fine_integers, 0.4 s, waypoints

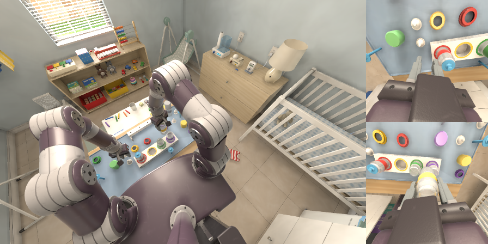R 406 -116 259, 0 0 -100, 39 -92 0, 52. L 381 167 158, 1 0 -100, -20 -98 0, 29. Base. Camera -1 -37 937, 46 -26 -85, -50 -87 0
40635,-11588,25860,30749,6276,43,5223,38131,16652,15780,31235,-3128,104,2869,0,0,0

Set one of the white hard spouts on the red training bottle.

37559,-2355,23926,29796,10023,-111,5018,39219,20143,9772,31272,-3110,151,2869,-19,5,3
